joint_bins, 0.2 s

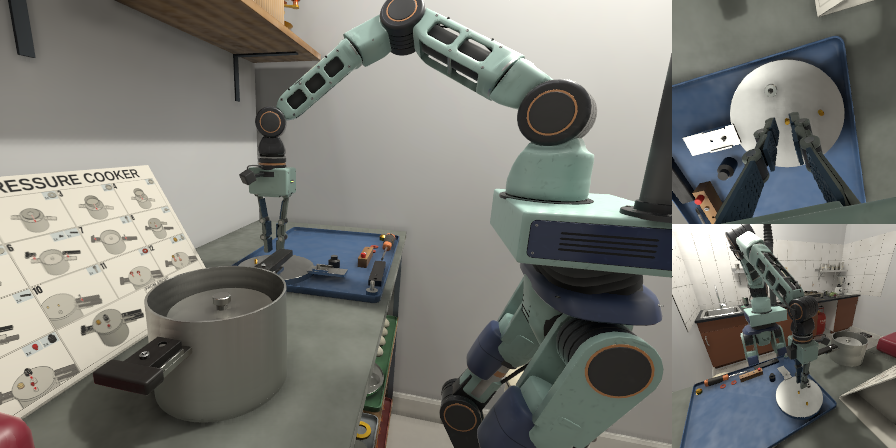R joints 25 54 34 88 -35 49 -69, 586 -29 879, 0 0 -100, 100 0 0, 18. Torso joints 401. Base. Camera 235 719 1124, 25 -94 -23, -97 -26 2

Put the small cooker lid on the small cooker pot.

127 129 128 127 128 129 128 34 128 128 128 128
